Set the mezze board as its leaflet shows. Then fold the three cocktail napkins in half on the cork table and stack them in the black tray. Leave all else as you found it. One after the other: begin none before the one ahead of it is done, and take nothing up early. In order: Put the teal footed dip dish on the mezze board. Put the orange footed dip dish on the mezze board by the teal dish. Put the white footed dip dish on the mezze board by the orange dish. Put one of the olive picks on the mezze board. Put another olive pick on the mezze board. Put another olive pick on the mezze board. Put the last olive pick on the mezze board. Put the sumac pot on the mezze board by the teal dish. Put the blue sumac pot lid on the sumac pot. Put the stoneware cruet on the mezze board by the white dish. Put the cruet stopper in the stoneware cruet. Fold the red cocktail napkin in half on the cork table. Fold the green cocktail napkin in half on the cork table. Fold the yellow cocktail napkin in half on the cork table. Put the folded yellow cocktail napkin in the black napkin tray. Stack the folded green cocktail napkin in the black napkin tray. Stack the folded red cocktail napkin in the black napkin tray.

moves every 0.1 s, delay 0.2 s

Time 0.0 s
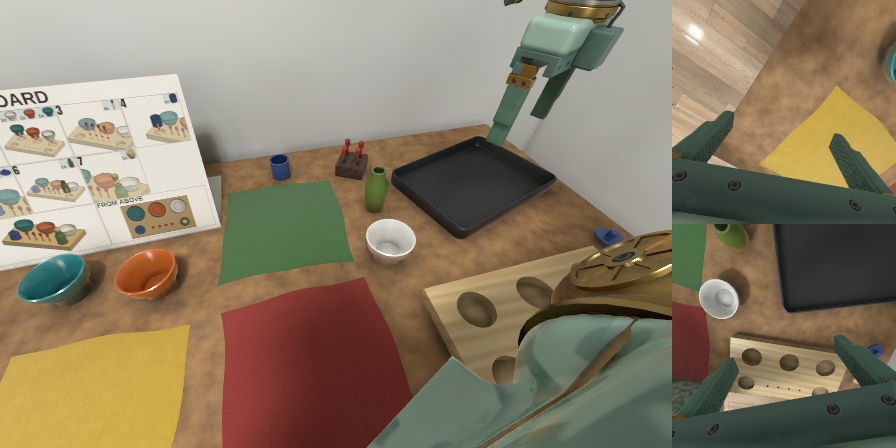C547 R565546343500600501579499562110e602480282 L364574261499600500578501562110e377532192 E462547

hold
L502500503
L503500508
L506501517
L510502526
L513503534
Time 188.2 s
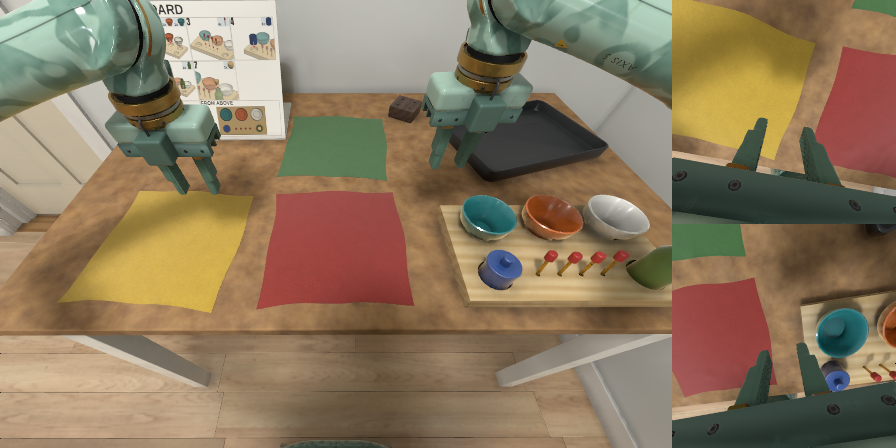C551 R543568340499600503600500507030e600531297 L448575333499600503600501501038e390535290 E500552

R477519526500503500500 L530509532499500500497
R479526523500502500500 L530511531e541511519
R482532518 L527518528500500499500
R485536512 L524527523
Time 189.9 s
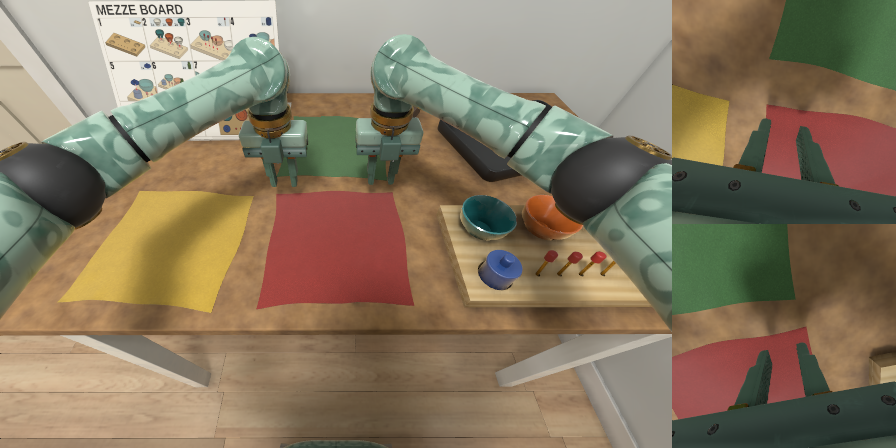C551 R524596359500600500600500500030e572548306 L473597358500600500600500500030e424549305 E500552

R504518500 L501517501
R504516500500499500500 L500516500
R503511500 L500511500
R502507499 L500507500
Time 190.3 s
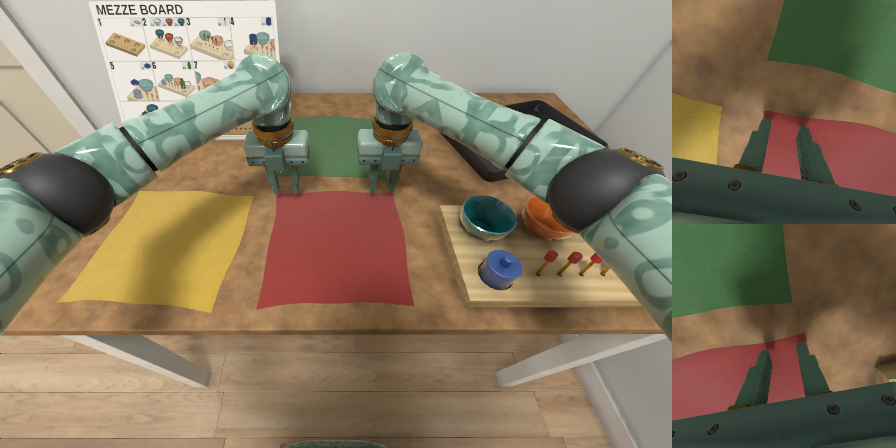C551 R525602359500600500600500500030e573551305 L473603359500600500600500501030e425552305 E500552

R500504499 L500505500
R499504499 L500504499
R499504499 L500504499
R500504499 L500504499
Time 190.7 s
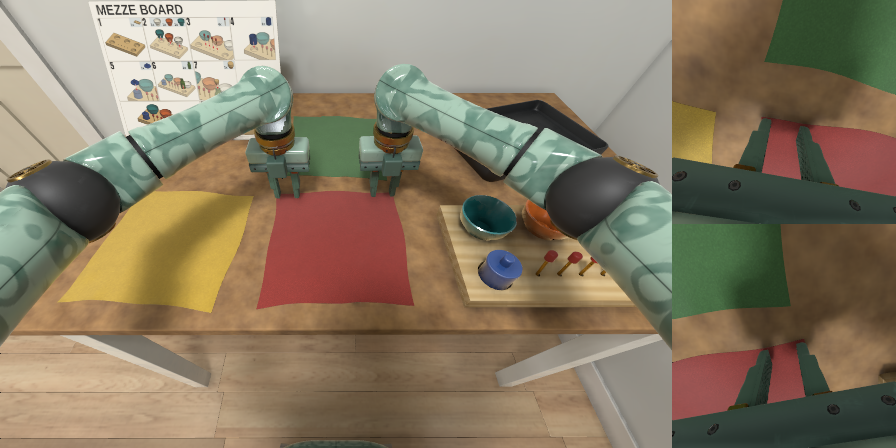C551 R526605360500600500600500501030e573553305 L473606359500600500600500501030e426554304 E500552

R501504500 L500503500
L500503500
hold
hold
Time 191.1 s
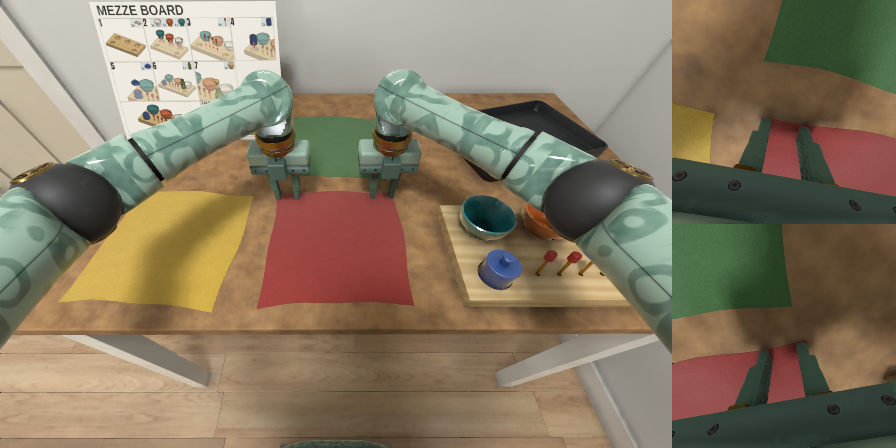C551 R526607360499600500600501501030e573554305 L473607359500600500600500501030e426555304 E500552

R499502500500500499497 L501502499499500500497
R498501500500500499508 L502501499499500500496
R498501500500500499497 L503501500500500500500
R497501500 L504501500500500500497
R497501500500500500497 L504501500
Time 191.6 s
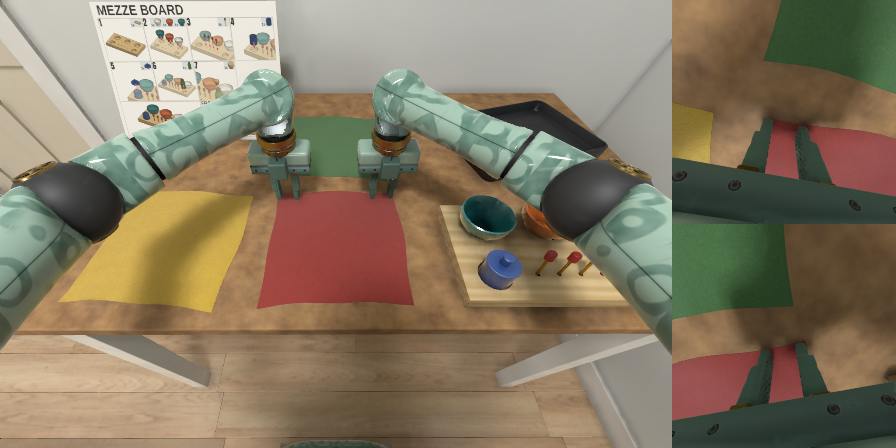C551 R525607360500600500600500501027e572554305 L473607359499600500600501501027e427555304 E500552

R497501500 L504501500500500499497
R497501500500500500497 L505501499
R496501499 L504501499500500500497
R496501499500500500497 L504501499
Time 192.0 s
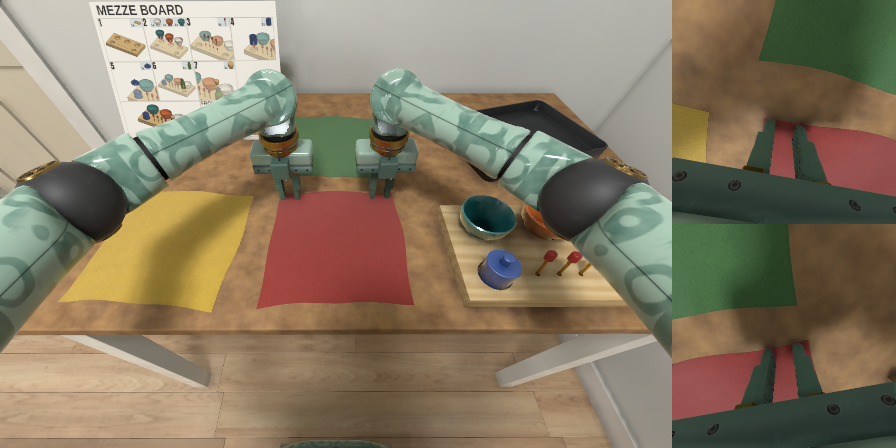C551 R524607360500600500600500501018e571554305 L474607359500600500600500501021e427555305 E500552

R496501499 L504501500500500500497
R498501500500500500497
L502501499500500499497
R500501500500500500497
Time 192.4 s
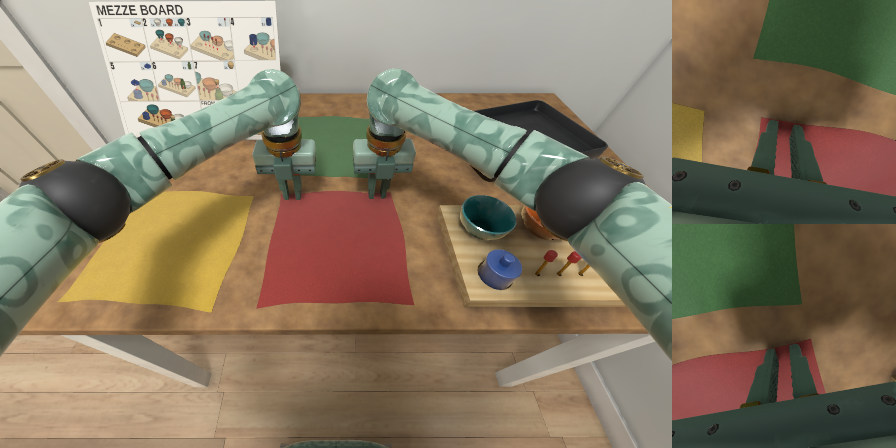C551 R523607360500600500600500501012e570554305 L475607359499600500600501501015e429554305 E500552

L501501500500500500497
R500501499500500500497
L500501499500500500497
hold
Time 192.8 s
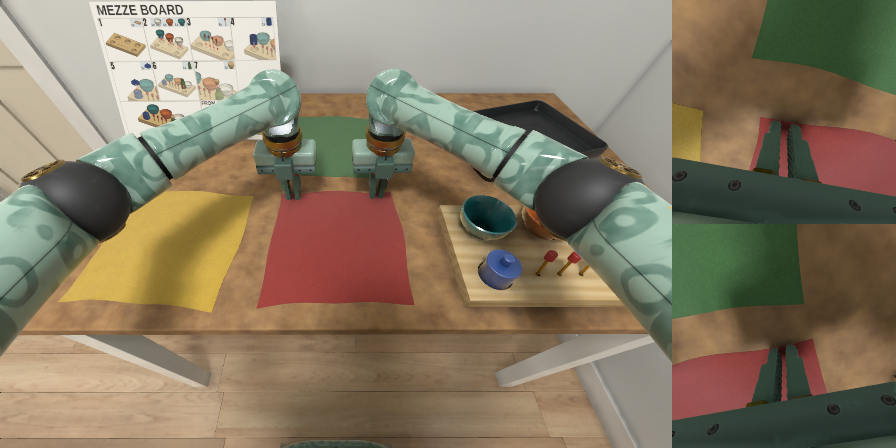C551 R523607360500600500600500501000e570554305 L476607359499600500600501501009e429554305 E500552

L500501499500500500497
R501500500500500500519
R501497500
R502493500
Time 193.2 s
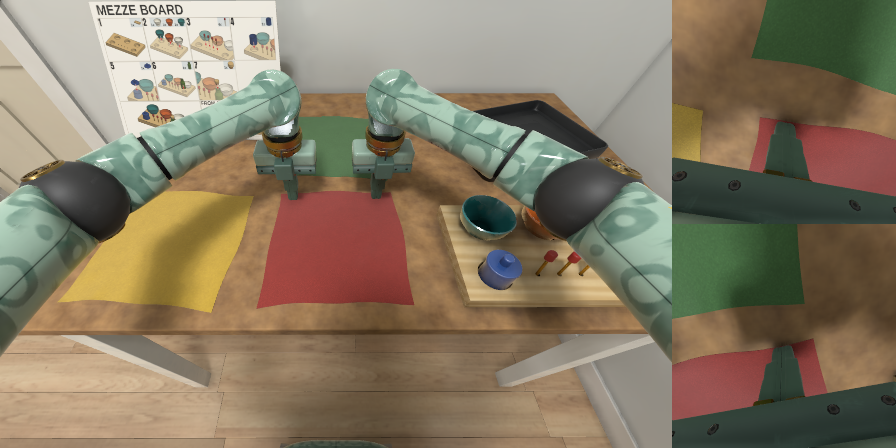C551 R523607360500600500600500501000e570554305 L476607359499600500600501501000e429554305 E500552

R506491501
R512492503
R516496504
R517500504
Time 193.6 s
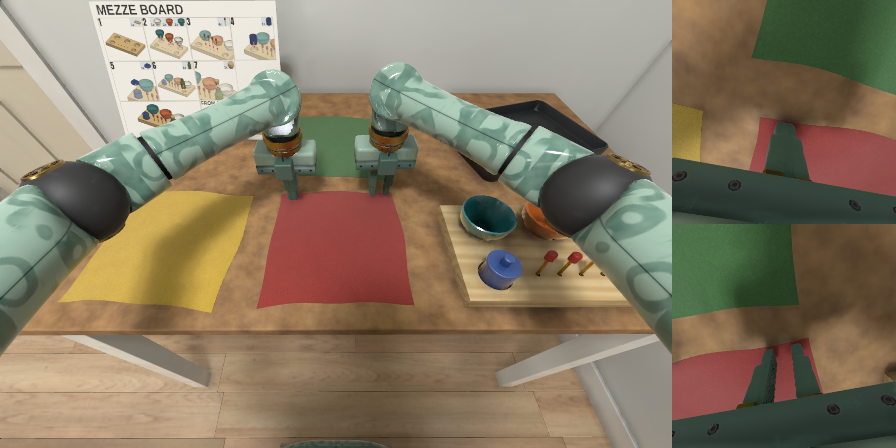C551 R525604360500600500600500501019e571553305 L476607359499600500600501501000e429554305 E500552

R513504503
R508506502
R504505501
hold
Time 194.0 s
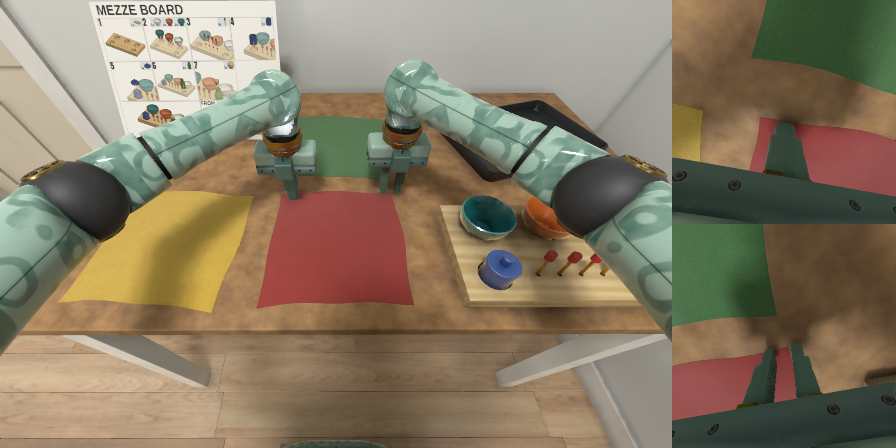C551 R530605362500600500600500501019e575553305 L476607359499600500600501501000e428554305 E500552

hold
hold
R500501500
R500503500
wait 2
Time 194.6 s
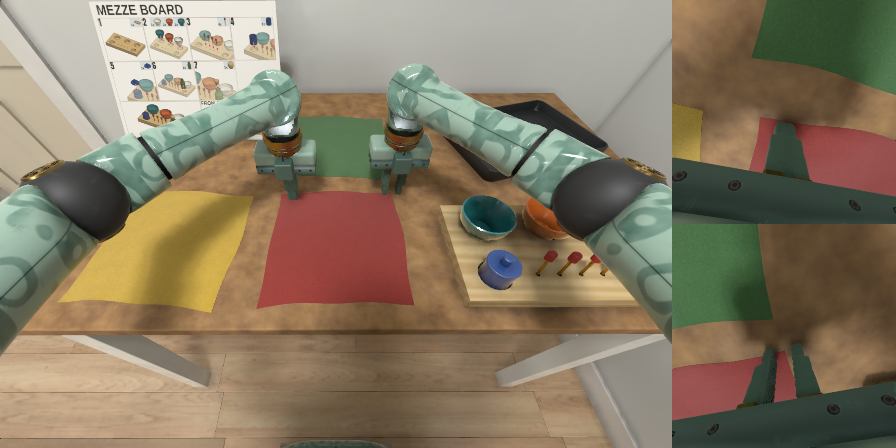C551 R531606362500600500600500501019e575554304 L476607359499600500600501501000e429554305 E500552

hold
R500500500500500500497
hold
R500500500500500500497
hold
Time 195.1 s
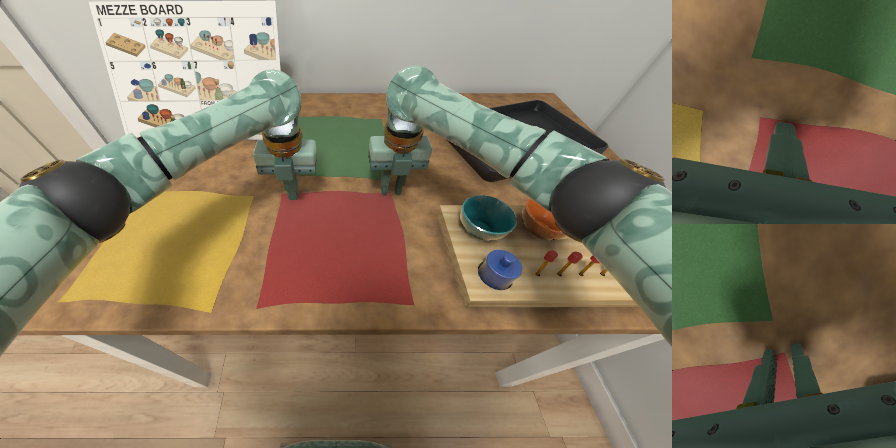C551 R531607362500600500600500501016e575554304 L476607359499600500600501501000e429554305 E500552

R500500499500500500497
hold
R500500499500500500497
R500500500
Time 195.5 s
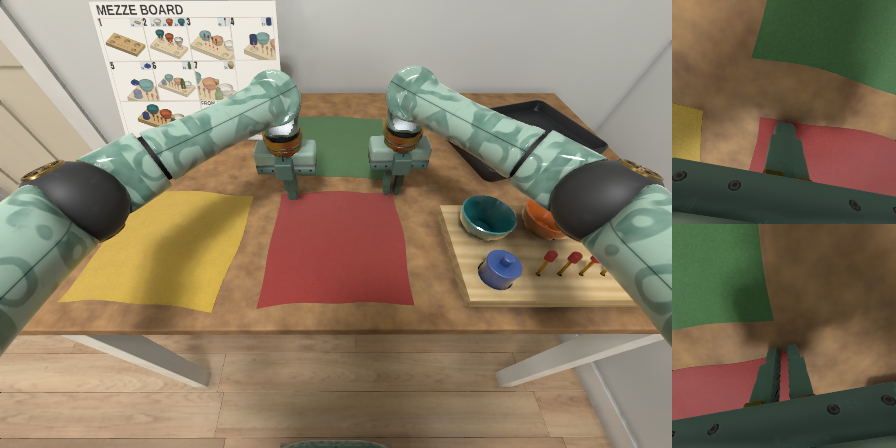C551 R531607362500600500600500501010e575554304 L476607359499600500600501501000e429554305 E500552

R501500500500500499497
hold
hold
hold
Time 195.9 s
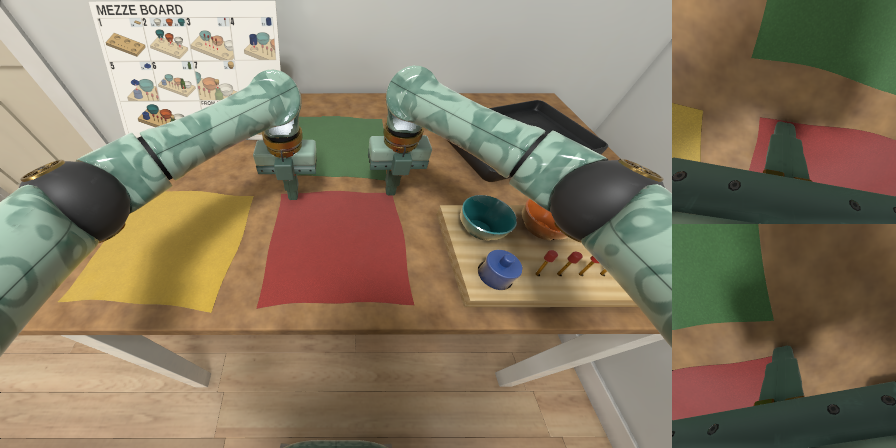C551 R531607362500600500600500501000e575554304 L476607359499600500600501501000e429554305 E500552

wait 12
R500497500 L500498500
R500494500 L500495500
R500489499 L500489499
R500486499 L500485499
R499487499 L500487499
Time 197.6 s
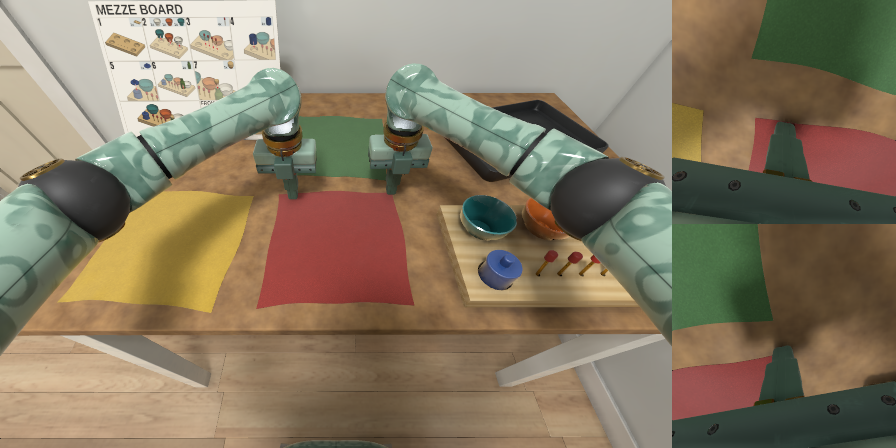C551 R531606362500600500600500501000e575553304 L476606359499600500600501501000e429554305 E500552

R500491500 L500491500
R500495500
hold
hold
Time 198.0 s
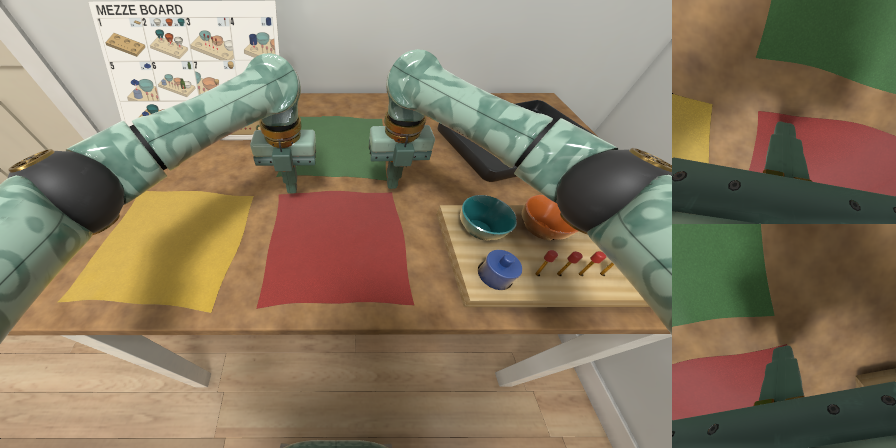C551 R531601362500600500600500501000e575551305 L476602359499600500600501501000e428551305 E500552

hold
R500499498500498500540 L500499498500502500540
R500499496500496500540 L500499496500505500540
R500499493500492500540 L499499493500509500540
R499499490500487500537 L499498491500513500540
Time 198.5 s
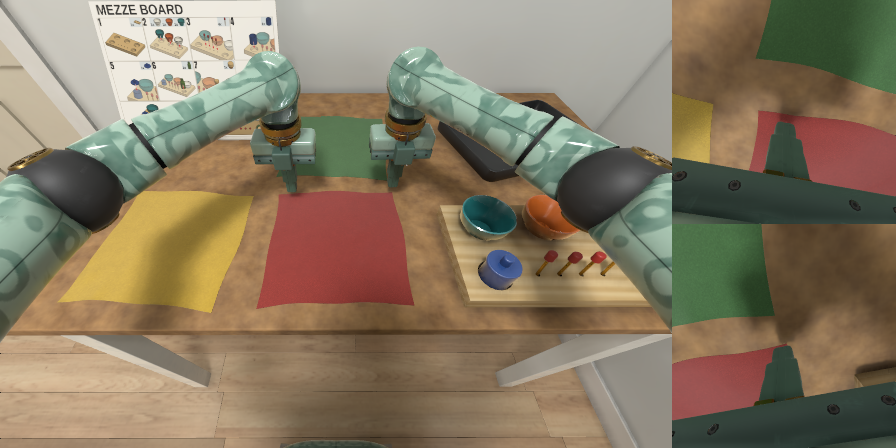C551 R531600362500600500600500502010e575550305 L476601359499600500600501500003e428551305 E500552

R499499488500484500500 L499498489500515500533
R499498487500483501500 L499498489500517500500
R499498487500483501500 L499498488500517500500
R499498487499483500500 L499498488500518500500
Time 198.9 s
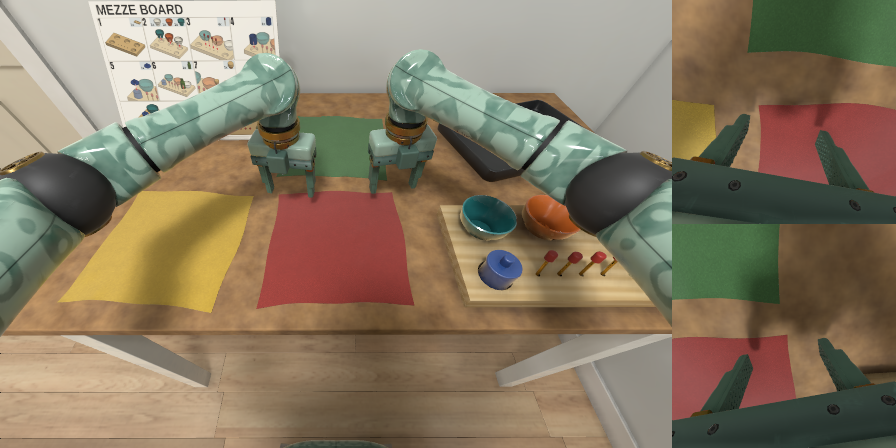C551 R531600358500600500598499519076e578552304 L476601355499600500599501484076e425552305 E500552

R499499487499482499500 L498498488499518500500
R499499487500482500500e506507497 L499498488499517499500
R500498487500483500500e507507496 L499498488500517500500
R500498487499483500500 L499498488500517500500e494507496
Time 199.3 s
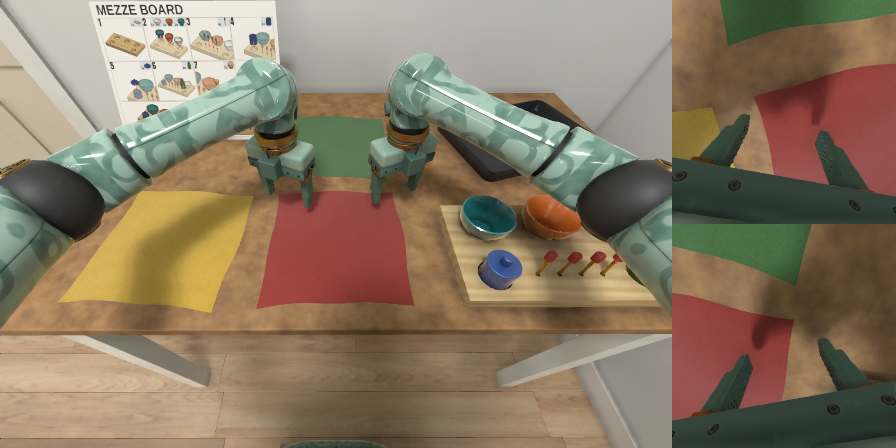C551 R530600353500600500590500543076e582553303 L475600351499600500591501458076e422553304 E500552

R499498487499483500500 L499498488500517500500
R498499486500483500500 L499499488500517500500
R499498487500483500500 L499498488500518500500
R499498487500482500500 L499498487500518500500
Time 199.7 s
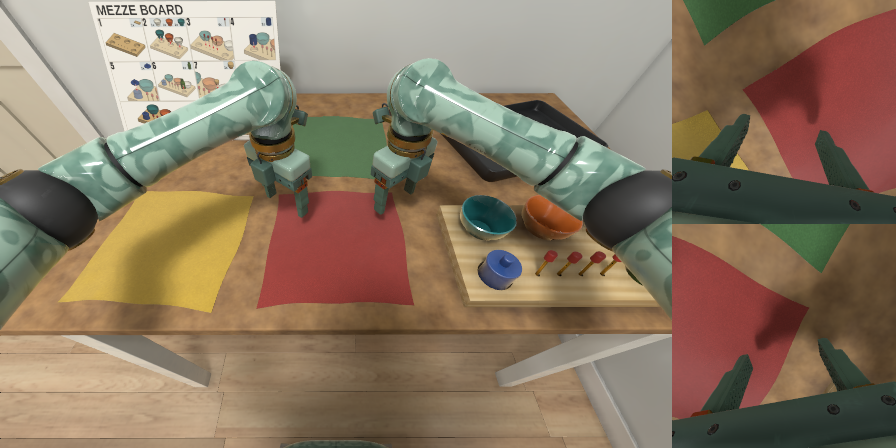C551 R530599348500600500576500565076e584555302 L475600346500600500578500437076e419556302 E500552

R499498487499482500500 L499498487500517500500
R499498487499483500500 L499498488499517500500
R499498487500483500500 L499498488499518500500
R499499487500483500500 L499498488500518500500
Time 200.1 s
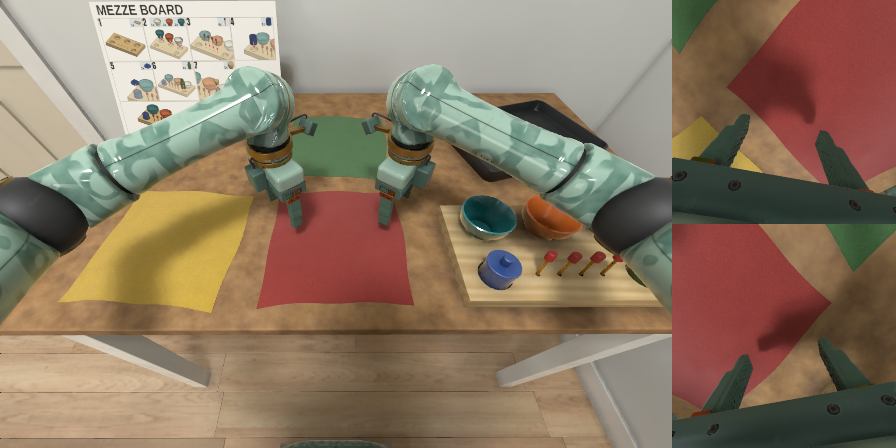C551 R530599343500600500557500582076e587556300 L474599341500600500559500419076e416557301 E500552

R499498487500482500500 L499498488500517500500
R500498487499483500500e503506497 L499498489500517500500
R500498487499483500500 L499498488500517500500
R499499487500483500500 L499498488500517500500e496507496
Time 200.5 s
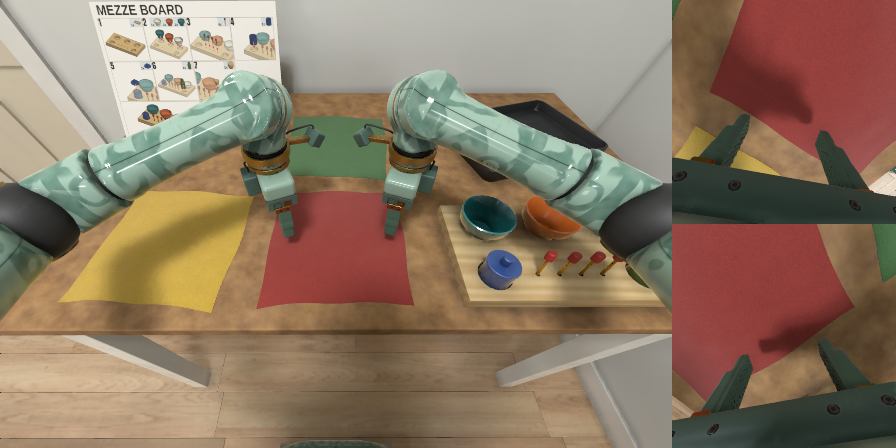C551 R529598337500600501534500594076e589558299 L474599336500600500536500407076e414558300 E500552

R499498488500484500500 L499499489500516500500
R499498489500486500500 L499499490500514500500
R499499492500489500500 L499499493500510500500
R500499494500493500500 L499499495500507500500
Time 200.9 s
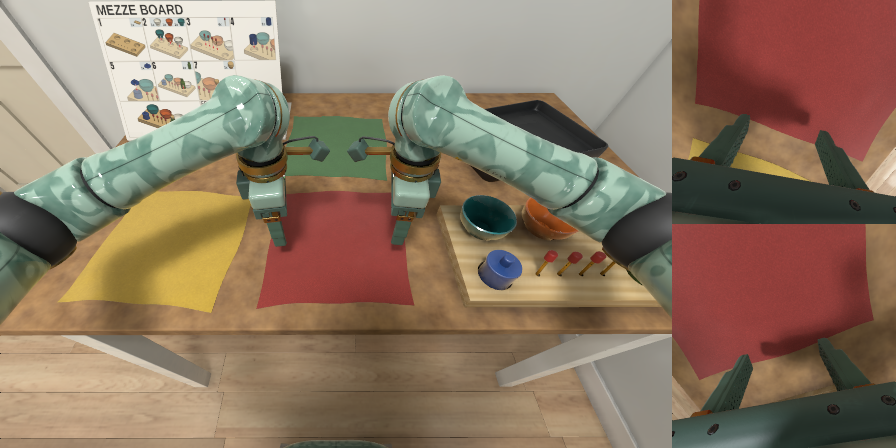C551 R529598332500600500510500599076e590560298 L474598331500600500512500401076e412560298 E500552

hold
hold
hold
R499502500 L501502499
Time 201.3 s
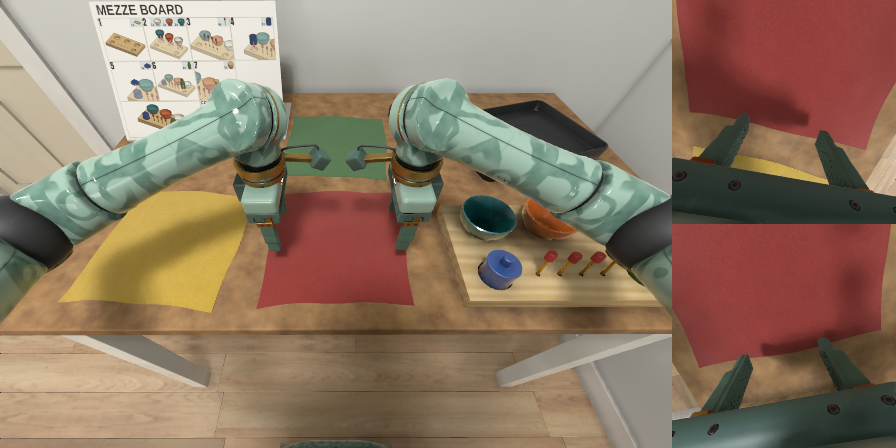C551 R529597330500600501499499600076e591560297 L473598329500600500501500400076e411561298 E500552

R499505500 L501505499
R499510499 L501510499
R499514499 L500513500
R499516500 L501516499
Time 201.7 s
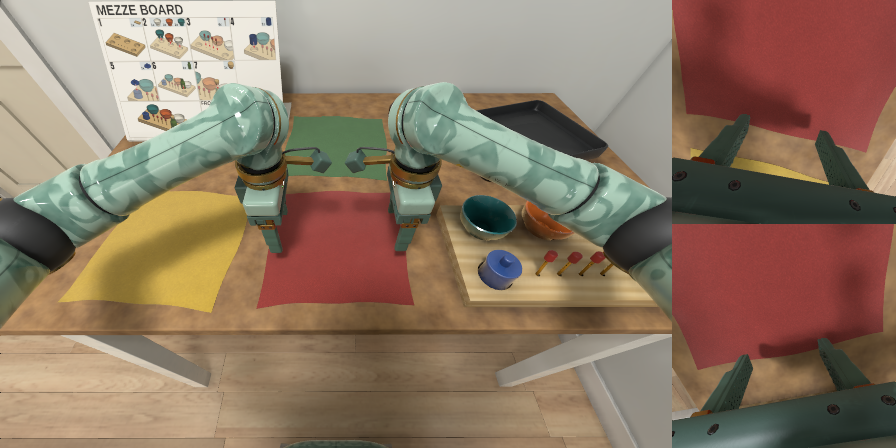C551 R529599330500600500499500600076e591561297 L473599329500600500501500400076e412561298 E500552

R499515500 L501515500
R499511500 L501512500
R499507499 L500507499
R500503499 L500503499
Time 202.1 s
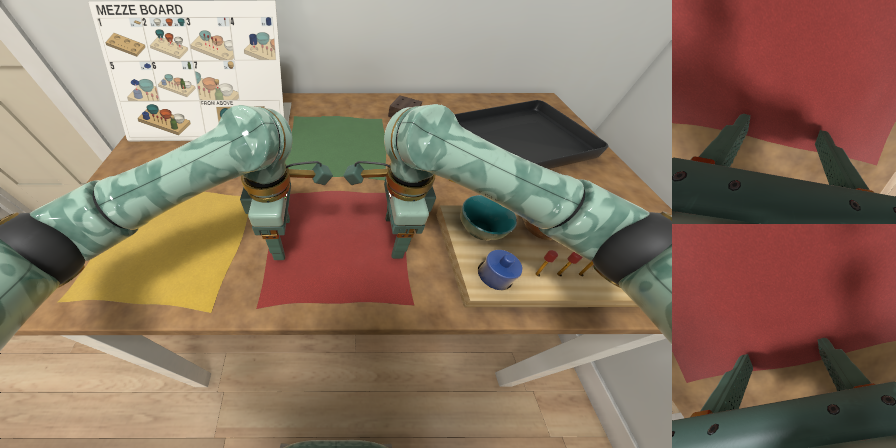C551 R529605330500600500500500600076e590565296 L474606329499600500501500400076e412566296 E500552

hold
R500500500
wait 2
R500501500 L500501499
R500502500
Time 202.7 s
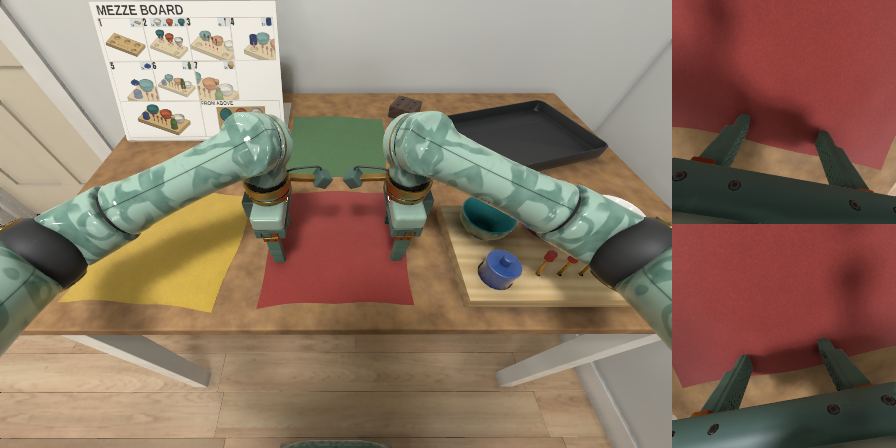C551 R528607330500600500500500600076e590567295 L474607329499600500501500400076e412567295 E500552

hold
L500501500
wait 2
R500502500500499500497 L500501500499500500497
R500502500500499500496 L500501500499500500496
Re499505499
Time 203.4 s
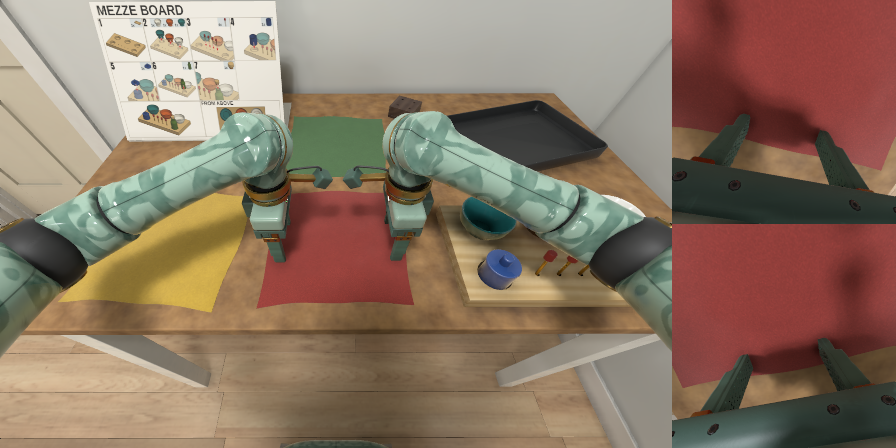C551 R528607330500600500500500600076e590567295 L474607330499600501501501400076e412568295 E500552

R500502499500500500497 L500501499499500500497
hold
hold
hold
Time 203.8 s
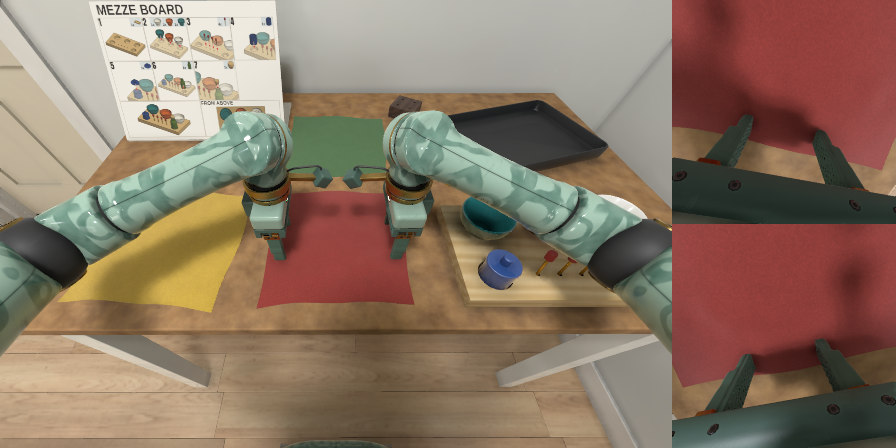C551 R528606330500600500499500600070e589567295 L474607330499600500501500400069e413567296 E500552

hold
R500502500500500500497 L500501498500500500497
R500502500500500500508 L500501498500500500496
R500502500500500500497 L500501499
L500501500499500500497
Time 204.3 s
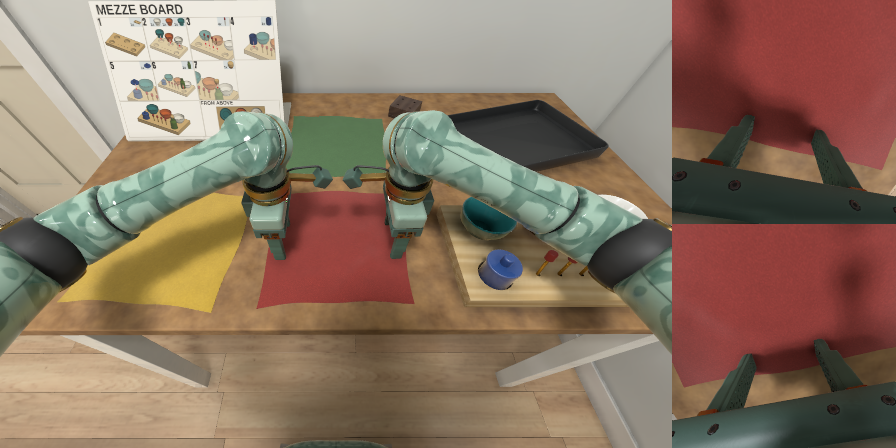C551 R528606330500600500499500600068e589567295 L474607329499600501501501400065e412567296 E500552

R500502499500500500497
hold
hold
hold
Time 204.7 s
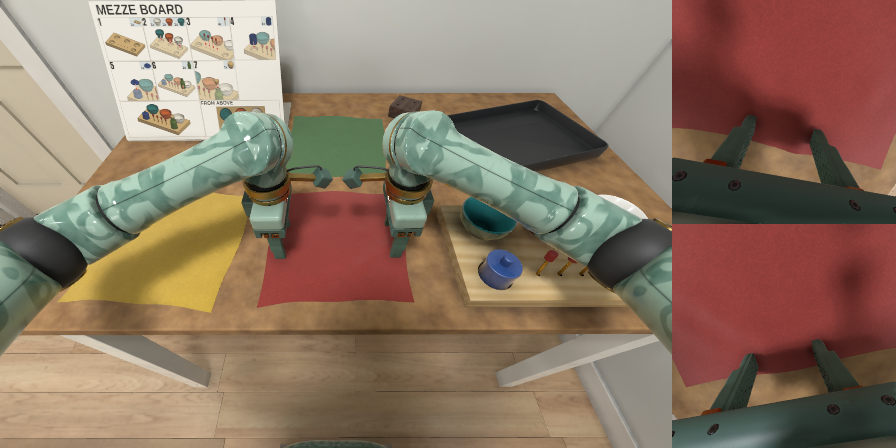C551 R528606330500600500499500600063e589567295 L474607329499600500501500400063e412567296 E500552

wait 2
R500502500500500500497 L500501499499500500497
R500502500500500500508 L500501499499500500496
R500502500500500500497
L500501499500500499497
R500502499500500500497
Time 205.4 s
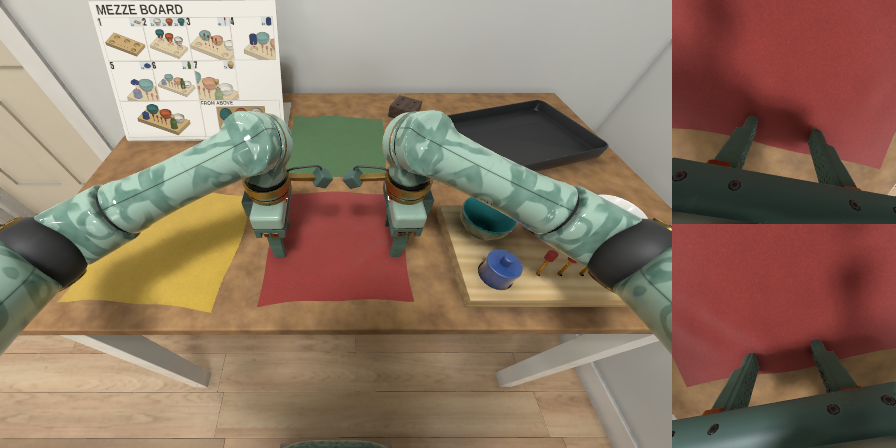C551 R528606330500600500499500600060e589567295 L474607330499600500501500400059e412567296 E500552

L500501499499500500500
hold
hold
R500502500500500500497 L500501499500500500497
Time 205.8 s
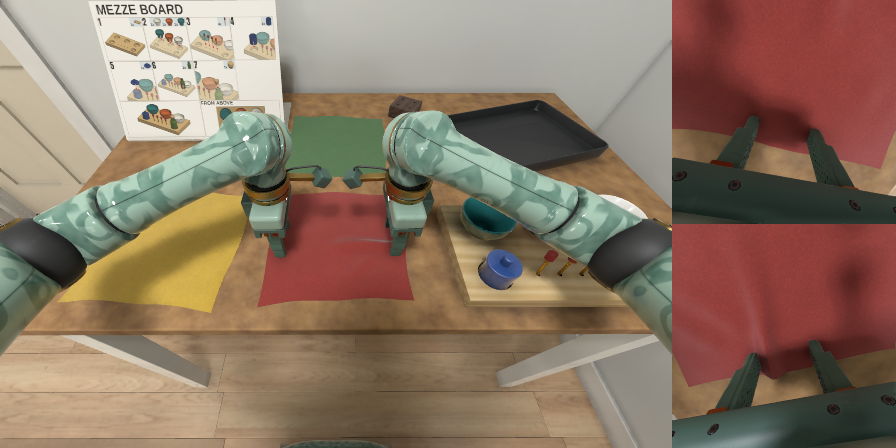C551 R528606330500600500499500600056e589567295 L474607329500600500501500400056e412567295 E500552

R501502500500500500496 L500501499500500500508
L500501499499500500497
hold
hold
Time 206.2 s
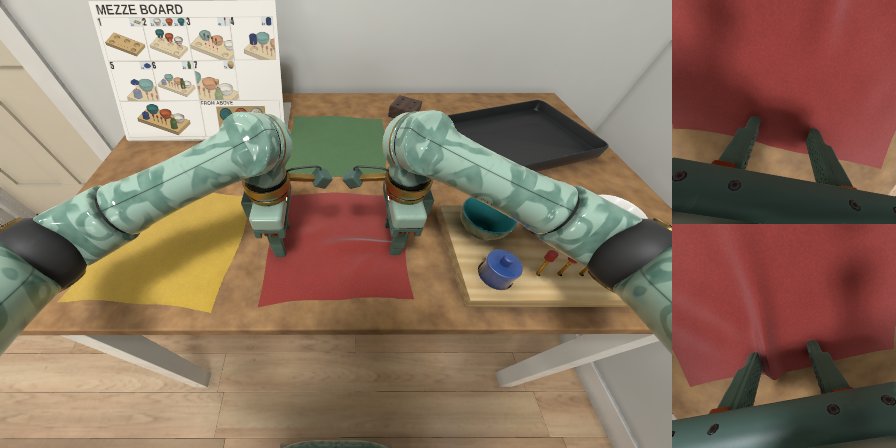C551 R528606330500600500499500600053e589567295 L474607329500600500501500400054e412567295 E500552

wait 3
R500502499500500500497 L501501499500500500497
R500502499500500500496 L501501499500500500508
L500501499499500500497
R501502500500501500497 L500501499e502504498
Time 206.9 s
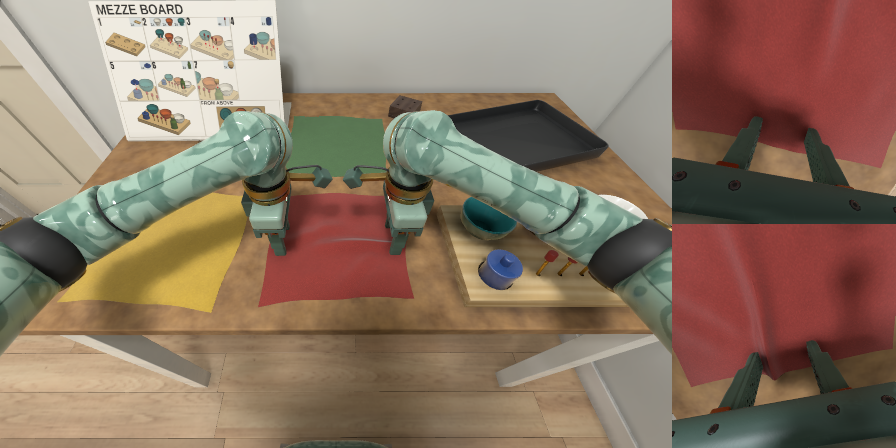C551 R528606330500600500499500600050e590567295 L474607330499600500501500400048e412567295 E500552

L500501499499500500497
R501502500500500500497
L501501499500500500497
R500502500500500500497
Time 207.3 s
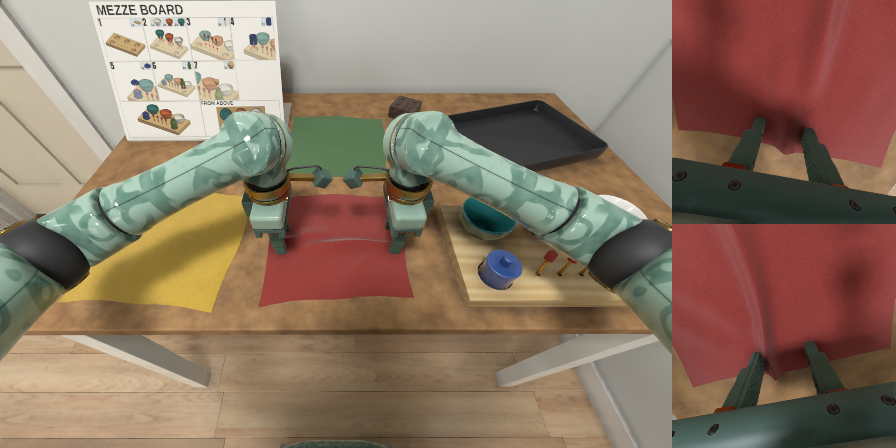C551 R528607330500600500499500600046e590568295 L474607330499600500501500400043e413568295 E500552

L500501498499500500497
R500502499500500500497 L500501499
L500501499500500500497
R500502500500500500497
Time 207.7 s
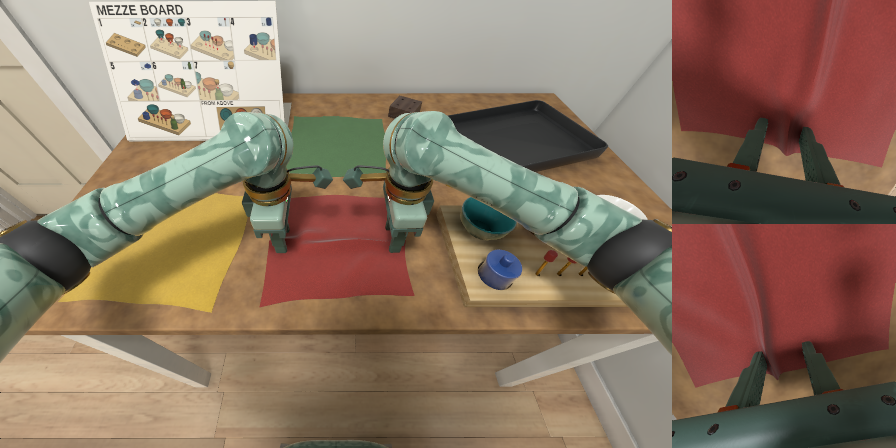C551 R528607330500600500499500600042e590568295 L474607330499600500501500400037e413568295 E500552

L500501499499500500497
R501502500500500500497 L500501499499500500490
hold
L500501499500500500509
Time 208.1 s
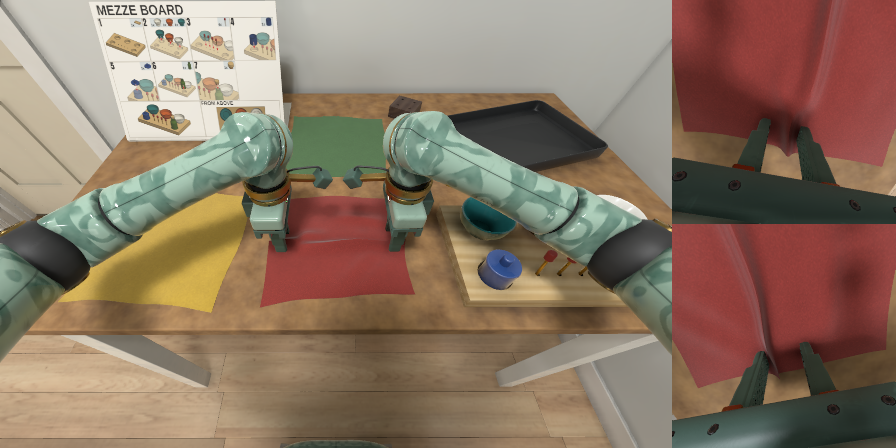C551 R528607330500600500499500600037e589568295 L474607329499600500501500400032e413568295 E500552

hold
hold
hold
hold
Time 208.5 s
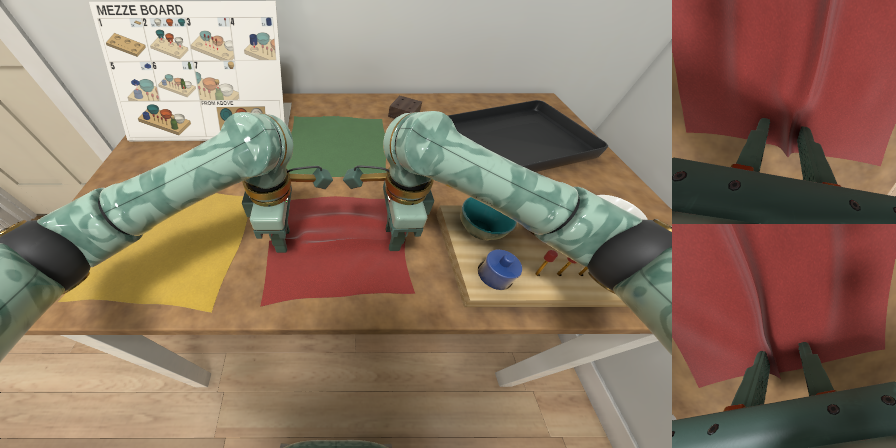C551 R528607330500600500499500600034e590568295 L474607329499600500501500400033e413568295 E500552

R500502499500500499497 L500501500500500500497
hold
R500502500500500500497
L500501500499500500497
R501502500500501500497
